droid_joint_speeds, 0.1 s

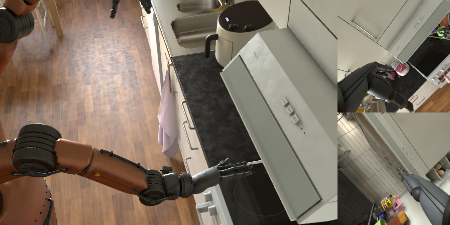R joints 7 49 -9 84 -17 -35 -1, 733 -267 1249, 68 0 -73, 73 -1 68, 23, tips 47 87 62, 22 118 85, 4 129 85, -15 122 82. L joints -26 37 -2 26 -29 88 12, 559 107 1601, 0 0 -100, -100 0 0, 81, tips 13 10 103, 18 -89 104, 3 -89 105, -11 -90 102. Torso joints 349. Camera 497 -1005 2179, 10 75 -65, 98 -19 -7

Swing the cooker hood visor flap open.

[0.02, 0.36, 0.08, -0.78, -0.09, 0.40, 0.11, 0.71, 0.000, 0.000, 0.000, 0.000, 0.000, 0.000, 0.000, 0.000, 0.000, 0.000, 0.000, 0.000, 0.00, -0.03, 0.00, 0.05, 0.00, -0.02, 0.01, 0.00, 0.000, 0.000, 0.000, 0.000, 0.000, 0.000, 0.000, 0.000, 0.000, 0.000, 0.000, 0.000, 0.000]
